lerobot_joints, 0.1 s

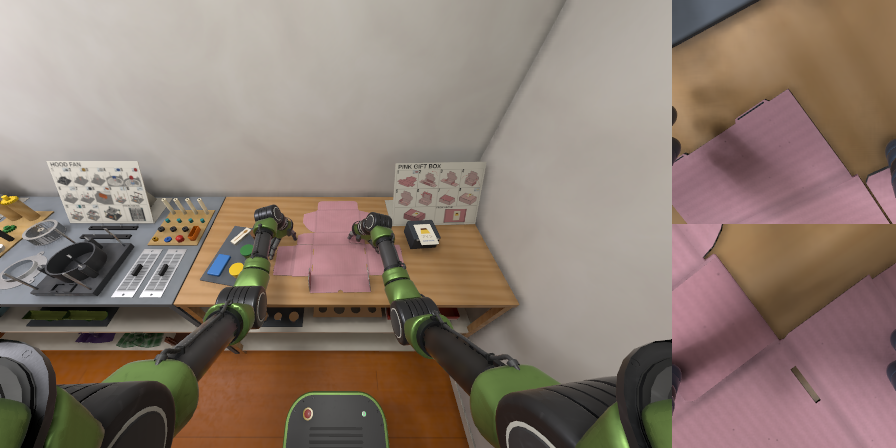R joints -7 31 62 24 -61 116, 722 -127 29, 19 -17 -97, -50 -86 5, 126, tips 0 -76 145, 12 74 147, -12 74 147. L joints 2 35 56 18 -66 133, 706 237 27, -8 17 -98, 77 -62 -17, 126, tips 0 75 146, 12 -74 147, -12 -74 147. Torso joints 654. Base. Head 0 48. Camera 111 0 838, 67 0 -74, 0 -100 0
{"right_j1.pos": -7.2, "right_j2.pos": 30.5, "right_j3.pos": 61.9, "right_j4.pos": 24.4, "right_j5.pos": -60.8, "right_j6.pos": 115.6, "right_grip.pos": 100, "right_thumb_x.pos": 0.0, "right_thumb_y.pos": -75.7, "right_thumb_z.pos": 145.0, "right_index_x.pos": 11.5, "right_index_y.pos": 73.7, "right_index_z.pos": 146.7, "right_middle_x.pos": -11.5, "right_middle_y.pos": 73.7, "right_middle_z.pos": 146.7, "left_j1.pos": 2.2, "left_j2.pos": 34.9, "left_j3.pos": 56.1, "left_j4.pos": 18.3, "left_j5.pos": -66.1, "left_j6.pos": 133.0, "left_grip.pos": 100, "left_thumb_x.pos": 0.0, "left_thumb_y.pos": 75.0, "left_thumb_z.pos": 145.6, "left_index_x.pos": 11.5, "left_index_y.pos": -74.1, "left_index_z.pos": 146.5, "left_middle_x.pos": -11.5, "left_middle_y.pos": -74.1, "left_middle_z.pos": 146.5, "t1.pos": 653.9, "forward.pos": 0.0, "left.pos": 0.0, "turn_left.pos": 0.0, "pan.pos": 0.0, "tilt.pos": 48.0}

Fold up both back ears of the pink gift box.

{"right_j1.pos": -7.7, "right_j2.pos": 31.4, "right_j3.pos": 59.6, "right_j4.pos": 22.9, "right_j5.pos": -60.9, "right_j6.pos": 116.0, "right_grip.pos": 100, "right_thumb_x.pos": 0.0, "right_thumb_y.pos": -74.9, "right_thumb_z.pos": 145.7, "right_index_x.pos": 11.5, "right_index_y.pos": 73.6, "right_index_z.pos": 146.8, "right_middle_x.pos": -11.5, "right_middle_y.pos": 73.6, "right_middle_z.pos": 146.8, "left_j1.pos": 1.6, "left_j2.pos": 35.2, "left_j3.pos": 55.5, "left_j4.pos": 18.0, "left_j5.pos": -65.9, "left_j6.pos": 133.5, "left_grip.pos": 100, "left_thumb_x.pos": 0.0, "left_thumb_y.pos": 75.8, "left_thumb_z.pos": 145.6, "left_index_x.pos": 11.5, "left_index_y.pos": -74.1, "left_index_z.pos": 146.5, "left_middle_x.pos": -11.5, "left_middle_y.pos": -74.1, "left_middle_z.pos": 146.5, "t1.pos": 653.3, "forward.pos": 0.0, "left.pos": 0.0, "turn_left.pos": 0.0, "pan.pos": 0.2, "tilt.pos": 48.0}
